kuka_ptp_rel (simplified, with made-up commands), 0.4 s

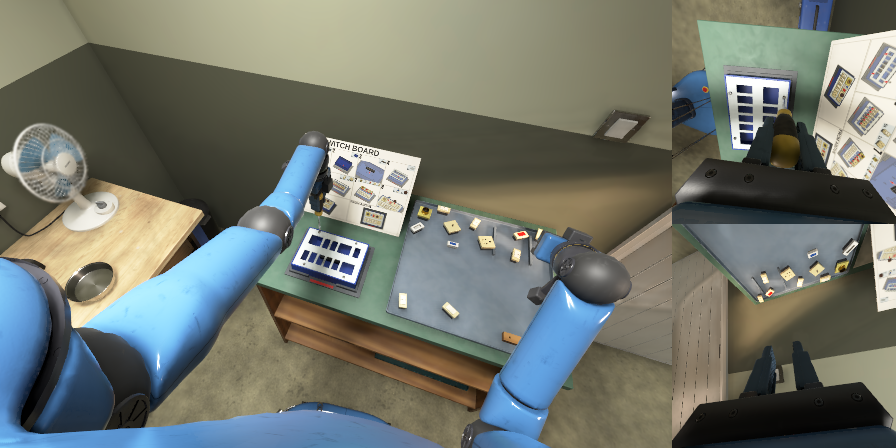R joints 18 5 133 0 -87 0, 540 -360 410, 75 -23 -62, 29 96 0, 26. L joints -1 51 36 0 -88 -102, 699 202 219, 0 0 -100, 97 -23 0, 30. Torso joints 827. Base. Camera 100 15 945, 58 13 -80, 21 -98 0

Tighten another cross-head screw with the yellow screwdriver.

L: PTP_REL {A1 0.21, A2 -0.78, A3 1.53, A4 0.32, A5 -0.72, A6 -47.10}
L: GRIP(0.3)
